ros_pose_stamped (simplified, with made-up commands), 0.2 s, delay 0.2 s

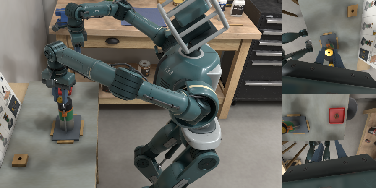R 492 -175 248, 0 0 -100, 21 -98 0, 38. L 534 111 226, 1 1 -100, 92 -38 1, 25. Base. Camera 356 1043 988, -11 -78 -61, -99 8 7
right_pose: {position: {x: 0.4919, y: -0.1753, z: 0.2479}, orientation: {x: 0.994, y: 0.107, z: -0.002, w: 0.002}}
right_gripper: {position: 0.0381}
left_pose: {position: {x: 0.5340, y: 0.1109, z: 0.2265}, orientation: {x: -0.832, y: -0.555, z: -0.007, w: 0.001}}
left_gripper: {position: 0.0250}
base: {forward: 0.0000, left: 0.0000, turn_left: 0.000}

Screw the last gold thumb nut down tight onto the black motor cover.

right_pose: {position: {x: 0.4917, y: -0.1767, z: 0.2479}, orientation: {x: 0.844, y: 0.536, z: -0.003, w: 0.000}}
left_pose: {position: {x: 0.5279, y: 0.0944, z: 0.2087}, orientation: {x: -0.797, y: -0.604, z: -0.006, w: -0.002}}
left_gripper: {position: 0.0206}
base: {forward: -0.0002, left: 0.0001, turn_left: 0.000}
